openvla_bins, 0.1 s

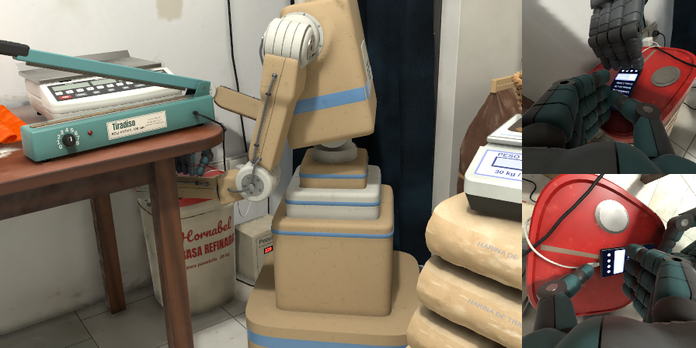R -239 -22 2004, -18 98 2, -56 -9 -82, 58, tips 0 -43 180, 43 40 183, 14 40 183, -14 40 183, -43 40 183. L -310 22 1882, 0 -4 100, 94 35 1, 0, tips 0 10 180, 43 -8 184, 14 -8 184, -14 -8 184, -43 -8 184. Camera 1120, -5 -94 -33

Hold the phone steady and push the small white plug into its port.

128 128 128 128 128 128 94 128 128 128 128 128 128 128 128 128 128 128 128 128 128 128 128 128 128 128 128 128 0 128 128 128 128 128 128 128 128 128 128 128 128 128 128 128
